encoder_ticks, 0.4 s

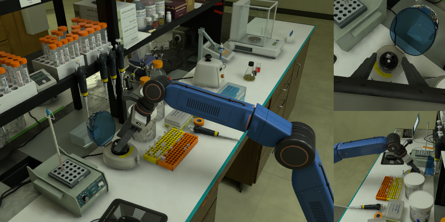R joints -10 22 60 14 67 -24, 1120 135 1003, 47 31 -83, 53 -85 -1, 76. Camera 453 866 1772, 44 -71 -55, -86 -52 -1
1939,2295,2728,2209,2810,1774,76

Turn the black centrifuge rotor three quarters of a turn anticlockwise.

1845,2297,2725,1876,2815,2352,76
